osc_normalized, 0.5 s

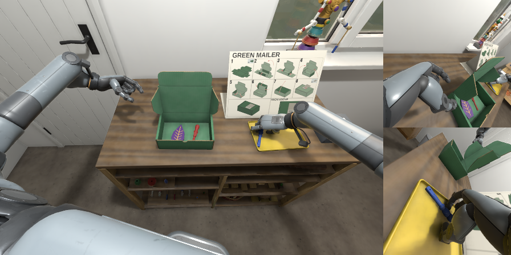R 652 -173 786, 33 7 -94, -1 100 8, 18, tips 17 22 107, 26 70 109, 6 44 75, -13 41 66. L 561 373 956, -17 -84 -52, -97 6 22, 28, tips 17 -15 124, 26 -77 125, 6 -43 75, -13 -41 67. Base. Head 15 52. Camera 122 20 1404, 59 16 -79, 26 -97 0

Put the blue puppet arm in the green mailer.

[-0.009, 0.004, 0.004, -0.014, -0.002, -0.284, 0.78, -0.001, 0.032, -0.001, 0.002, -0.031, -0.001, 0.000, 0.000, 0.000, 0.000, 0.000, 0.000, 0.000, 0.000, 0.000, 0.000, 0.000, 0.000, 0.41, 0.000, 0.000, 0.000, 0.000, 0.000, 0.000, 0.000, 0.000, 0.000, 0.000, 0.000, 0.000, 0.000, 0.000, 0.000, 0.000, 0.000]
